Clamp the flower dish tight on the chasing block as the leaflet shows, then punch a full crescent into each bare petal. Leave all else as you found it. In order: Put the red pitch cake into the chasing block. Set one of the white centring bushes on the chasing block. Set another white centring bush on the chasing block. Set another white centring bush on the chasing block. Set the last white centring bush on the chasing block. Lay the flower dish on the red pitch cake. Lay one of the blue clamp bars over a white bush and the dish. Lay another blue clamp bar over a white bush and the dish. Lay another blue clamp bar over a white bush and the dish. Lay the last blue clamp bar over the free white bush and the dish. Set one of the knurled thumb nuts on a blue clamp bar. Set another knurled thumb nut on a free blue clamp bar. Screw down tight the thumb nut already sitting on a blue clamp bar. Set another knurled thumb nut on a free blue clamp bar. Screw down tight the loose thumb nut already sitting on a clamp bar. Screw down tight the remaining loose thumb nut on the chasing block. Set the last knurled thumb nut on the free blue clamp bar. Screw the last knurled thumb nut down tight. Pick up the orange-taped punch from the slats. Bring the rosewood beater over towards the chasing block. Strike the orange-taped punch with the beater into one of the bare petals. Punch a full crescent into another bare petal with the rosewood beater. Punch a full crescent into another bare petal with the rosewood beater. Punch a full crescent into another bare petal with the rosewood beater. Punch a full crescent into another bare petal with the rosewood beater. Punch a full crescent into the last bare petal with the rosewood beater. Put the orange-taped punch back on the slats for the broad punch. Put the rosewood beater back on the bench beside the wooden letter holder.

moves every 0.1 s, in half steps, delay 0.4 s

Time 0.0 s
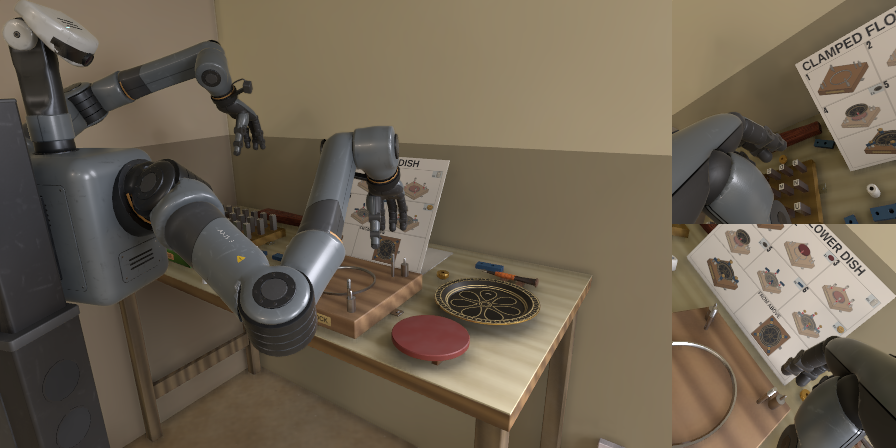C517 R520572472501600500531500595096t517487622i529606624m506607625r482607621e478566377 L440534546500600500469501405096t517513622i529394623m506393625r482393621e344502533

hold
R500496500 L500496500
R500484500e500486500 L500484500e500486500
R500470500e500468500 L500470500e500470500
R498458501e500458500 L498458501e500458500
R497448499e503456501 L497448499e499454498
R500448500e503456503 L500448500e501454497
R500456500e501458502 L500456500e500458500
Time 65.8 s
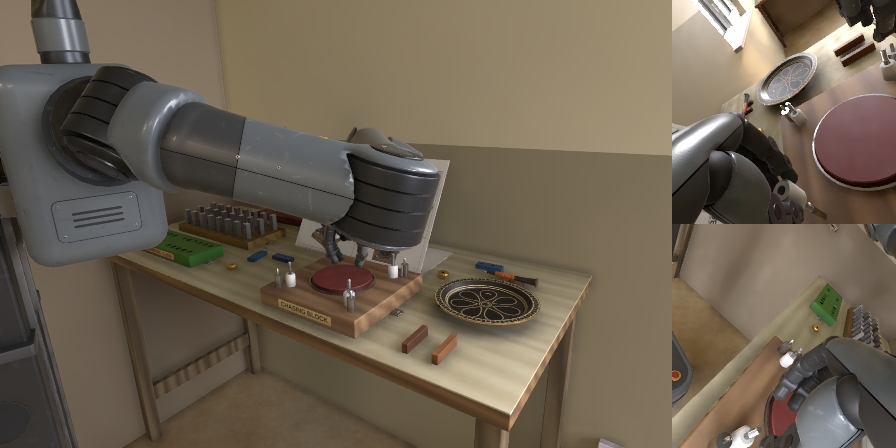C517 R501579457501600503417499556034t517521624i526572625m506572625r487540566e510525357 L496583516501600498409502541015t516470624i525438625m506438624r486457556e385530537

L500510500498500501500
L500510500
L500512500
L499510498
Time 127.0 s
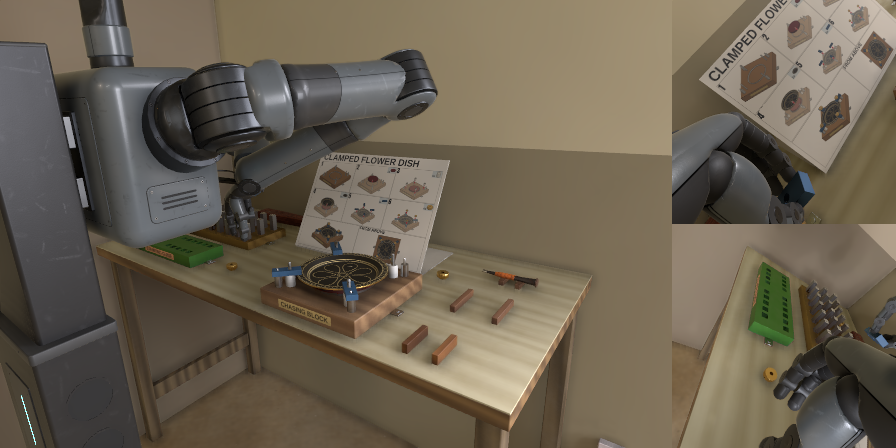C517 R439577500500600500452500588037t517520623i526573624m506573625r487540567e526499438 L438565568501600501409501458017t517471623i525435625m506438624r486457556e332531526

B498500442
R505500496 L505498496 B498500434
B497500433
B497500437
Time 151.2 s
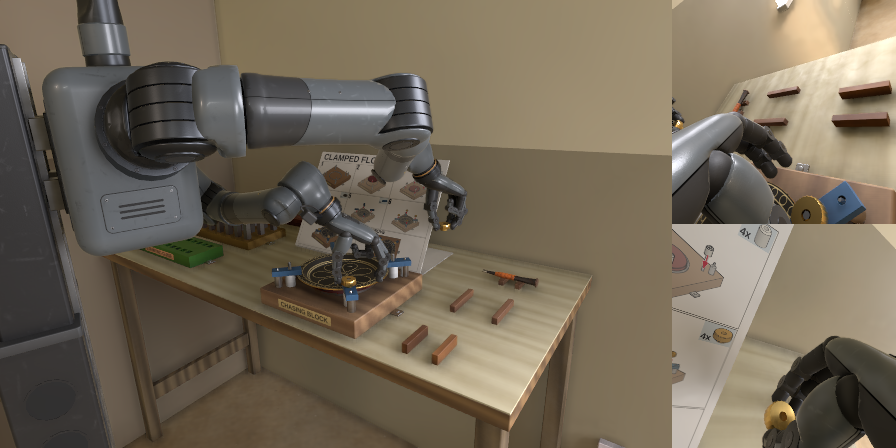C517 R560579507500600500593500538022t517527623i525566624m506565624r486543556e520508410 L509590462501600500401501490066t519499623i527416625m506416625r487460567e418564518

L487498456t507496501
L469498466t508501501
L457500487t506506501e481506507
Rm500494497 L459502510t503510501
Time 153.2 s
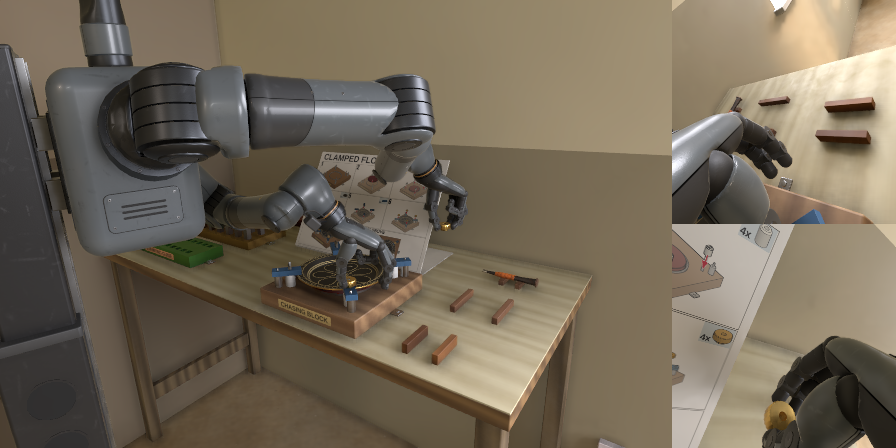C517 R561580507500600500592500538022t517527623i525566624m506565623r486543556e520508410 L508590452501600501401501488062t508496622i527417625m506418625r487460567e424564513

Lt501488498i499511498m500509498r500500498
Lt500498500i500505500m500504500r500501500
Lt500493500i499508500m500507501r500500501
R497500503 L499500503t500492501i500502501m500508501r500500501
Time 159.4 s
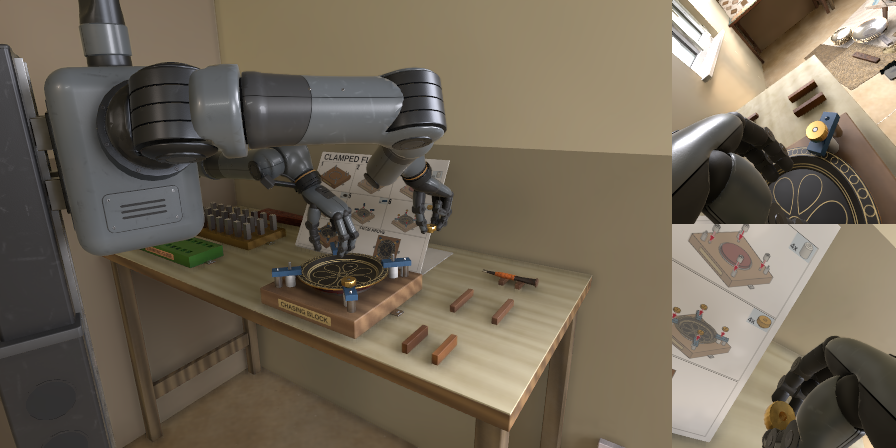C517 R549580504500600500578500562022t517527623i525566624m506565624r486543556e523507402 L492581481500600501412500548047t516485623i526421625m506421625r487459566e399540544

R407502477500432500500e500466481 L463498600501454502500
R409502477500434500500 L463498600503456501500
R407504477499432503500 L462500602502456499500
R410502479499434503500 L463500600500456500500
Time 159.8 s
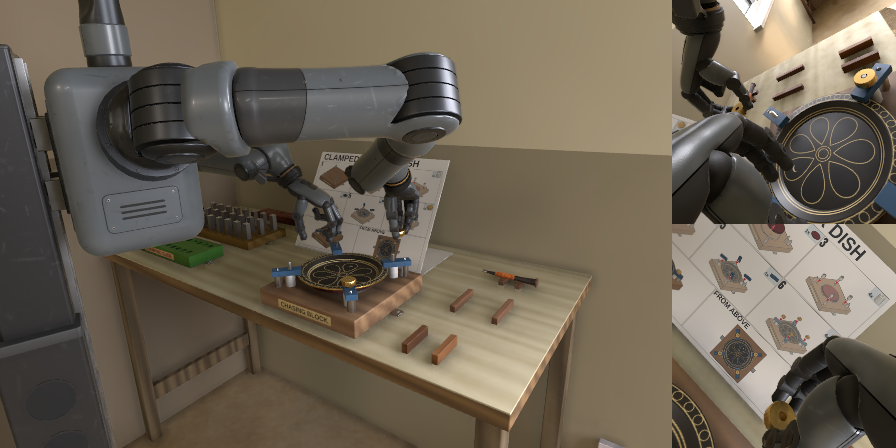C517 R529580499500600500539500592022t517527623i525566624m506565624r486543556e524503391 L484581503500600500401500515047t516485623i526421625m506421625r487459566e380532546

R408500479498434501500 L463498600501456502500
R407502477498432501500 L464498602503456501500
R407504477500432500500 L462498602502454499500
R405502478500434500500 L463498600500454500500
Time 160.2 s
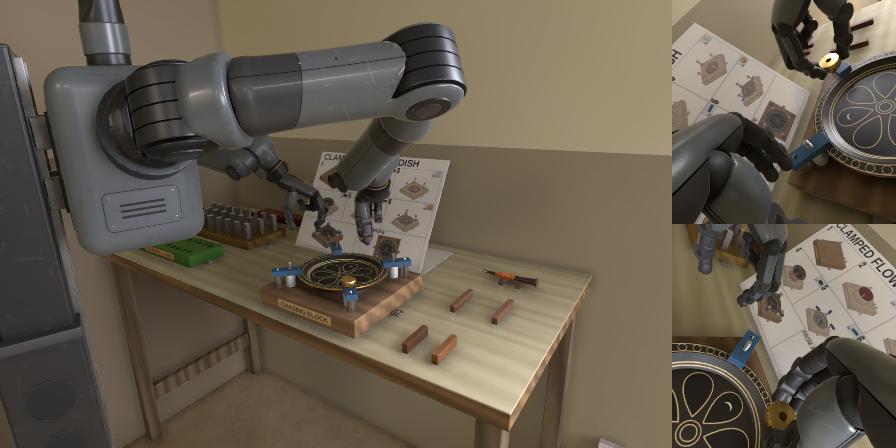C517 R510581494500600500490500599022t517527623i525566624m506565624r486543556e524496388 L476580525500600500402500482047t516485623i526421625m506421625r487459566e366520545

R407502477498434501500 L463498600500456500500
R410502479498434501500e501536527 L463498600502456499500e494466494
R419502482498440501500e499530532 L463500600503456501500e497476497
R431500484498450501500e497524533 L464498602501456502500
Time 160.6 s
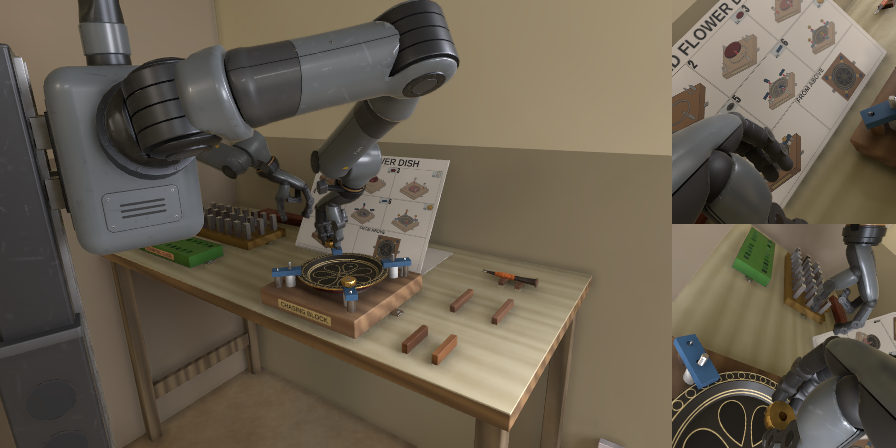C517 R490581489501600500443500582022t517527623i525566624m506565624r486543556e523489393 L467580547500600500413500450047t516485623i526421625m506421625r487459566e359509543

R456500490499468503500e497516522 L463498600500456500500
Re499508509 L463498600502456499500
L461498601503454501500
L463496600503454501500
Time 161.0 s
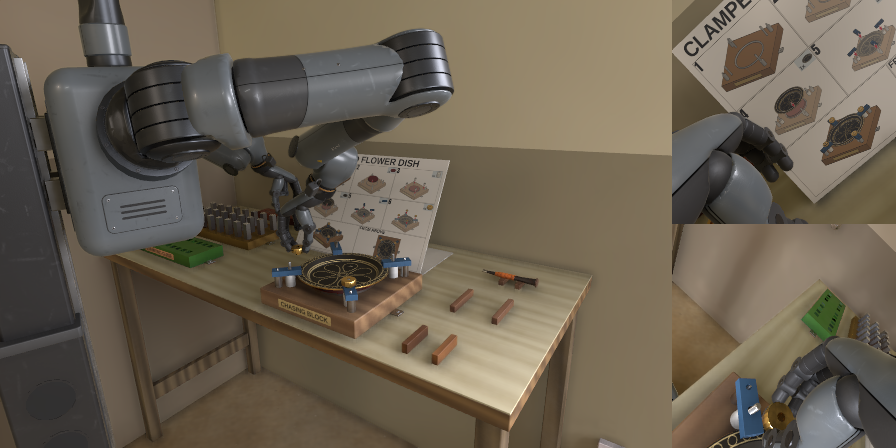C517 R472582484501600500413501549022t517527623i525566624m506565623r486543556e523496398 L459580569500600500434500424047t516485623i526421625m506421625r487459566e357501541

R500500500 L463498600500456500500
L464500602500456500500
L465502595503450501500
L469502587503444501500
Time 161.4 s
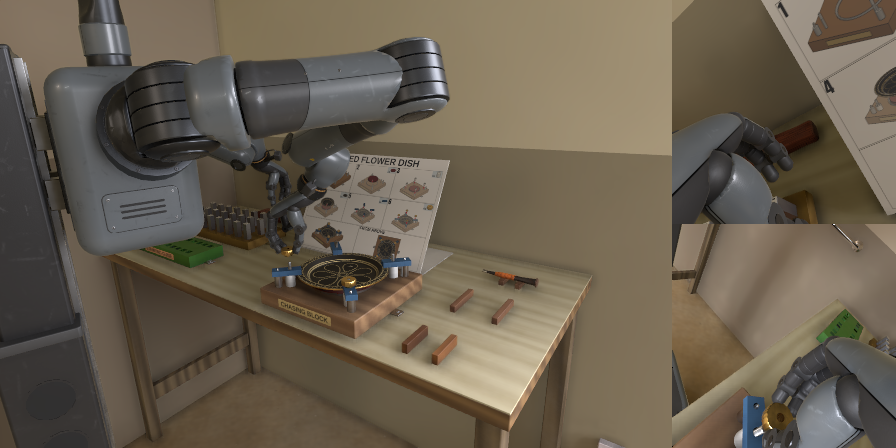C517 R468582483500600500408500540022t517527623i525566624m506565623r486543556e523498401 L451579591500600500463500407047t516485623i526421625m506421625r487459566e358504542

L471510580503452501500
L473524575503468501500
L477550561500482500500
L485578543e532542500
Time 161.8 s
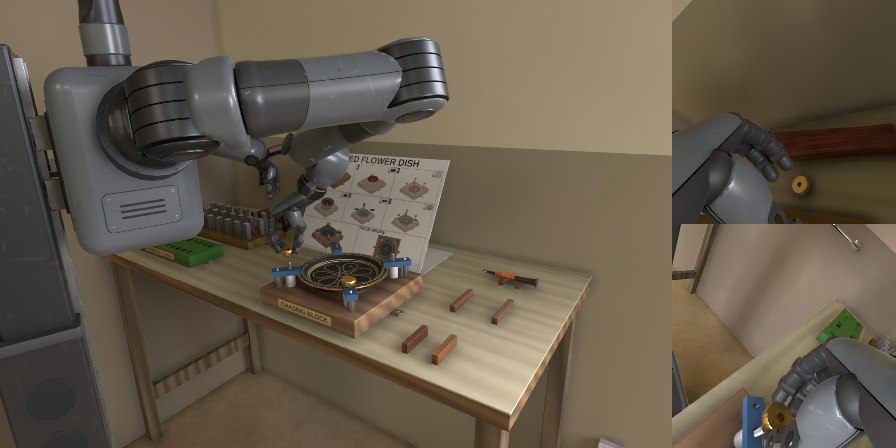C517 R468582483500600500408500540022t517527623i525566624m506565623r486543556e523498401 L443579612500600500499500400047t516485623i526421625m506421625r487459566e362514544

L493584522
L498570507
L502544499
Rt500511497m500496499
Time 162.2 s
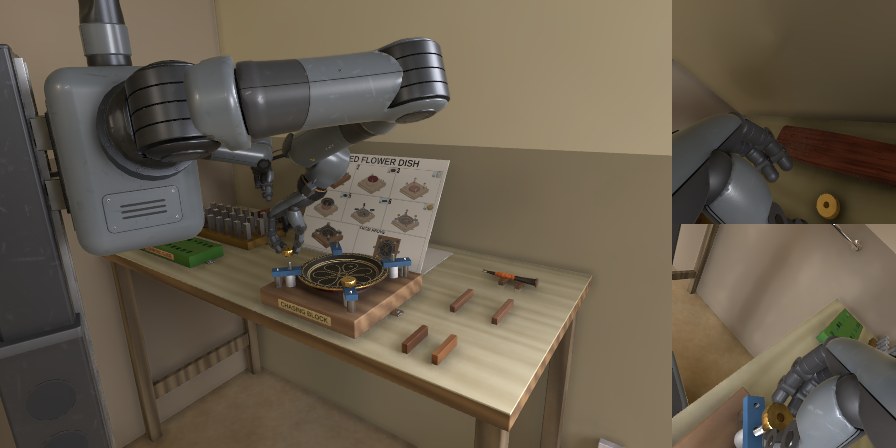C517 R468582483500600500408500540022t517527623i525566624m506565623r486543556e523498401 L438587627500600499521499402047t516485623i526421625m506421625r487459566e371524546

hold
hold
Lt500499500i500501500m500501500
R500502500 L500504500t500498500
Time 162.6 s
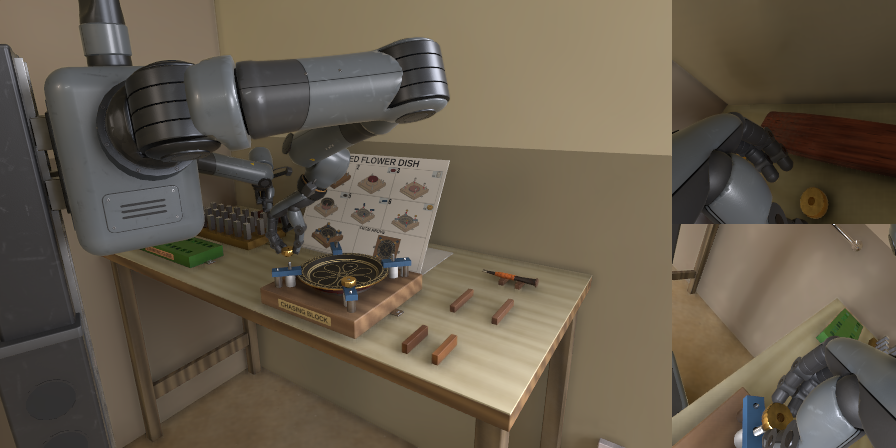C517 R468582483500600500408500540022t517527623i525566624m506565623r486543556e523498401 L437600629500600500521500402047t516485623i526421625m506421625r487459566e375531545

R501506502499500498500 L502508499t501494500i500503500m500503499r500500499
R499508503 L503510501t500498500m500502500r500501500
R499508503 L503510501t500496500m500503500
R498508501 L503512501502500499500t500501500m500501500r500500501
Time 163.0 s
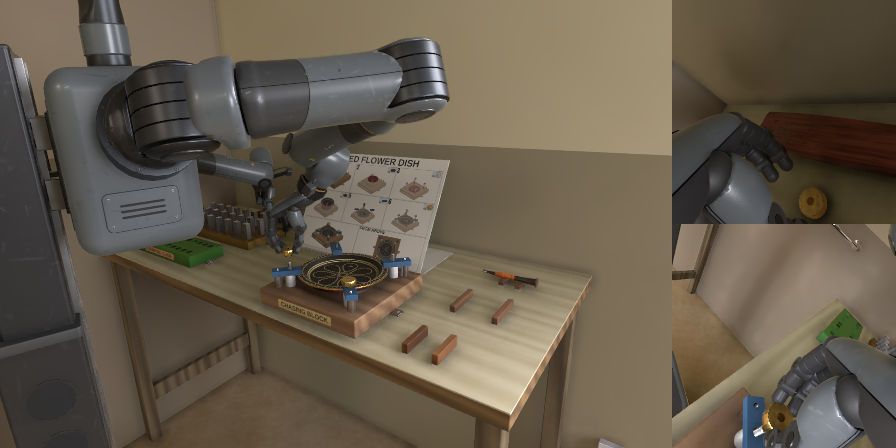C517 R468582483500600500408500540022t516527623i525566624m506565624r486543556e523498401 L437600629500600500521500402046t516485623i526422625m506422625r487459566e375531545

R500508500 L503512501
R501508502 L503510501m500499500
R501508502499500498500 L503510501
R500508500 L500510500
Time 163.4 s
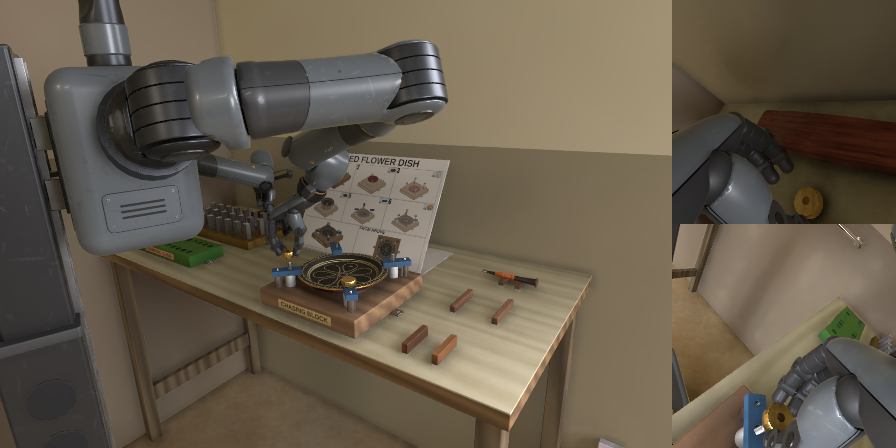C517 R468584483501600500408501540022t516527623i525566624m506565624r486543556e522499402 L438602629500600500521500402040t517481623i526424625m506425625r487460566e376533545

R500506500 L500510500
R500506500 L500512500
R500506500 L502512499
R500508500t502511497m500495498 L500512500
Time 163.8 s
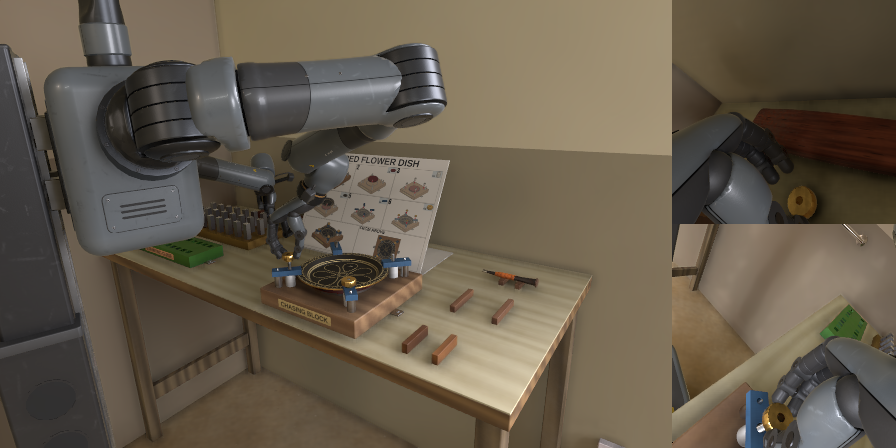C517 R468586484502600499408502540022t516527623i525566624m506565624r486543556e522500403 L438605629501600501521501402041t517482623i526424625m506424624r487460567e377534544

R500500500 L500498500
R499498498
hold
hold
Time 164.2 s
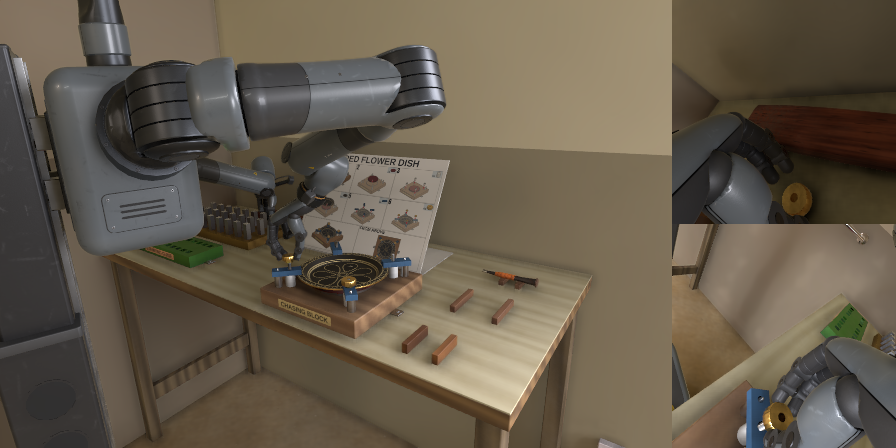C517 R468586484502600499408502540022t516528623i525566624m506565624r486543556e522500403 L438607629501600501521501402041t517482623i526424625m506424624r487460567e378536544

hold
hold
R501498497506500506500
R502494495513500512500
